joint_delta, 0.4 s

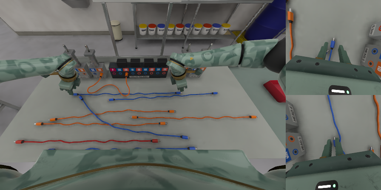R joints 99 30 -117 96 -133 104 -54, 481 -233 52, 0 -41 -91, -100 -1 1, 12. L joints 97 58 -113 100 -143 102 -73, 466 419 53, -2 41 -91, 100 2 -1, 34. Torso joints 318. Base. Head 0 58. Camera 143 0 519, 53 0 -85, 0 -100 0

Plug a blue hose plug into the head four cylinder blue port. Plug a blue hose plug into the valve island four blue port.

R452528499467469459482500 L447485503467495449528500 T501 B500500500
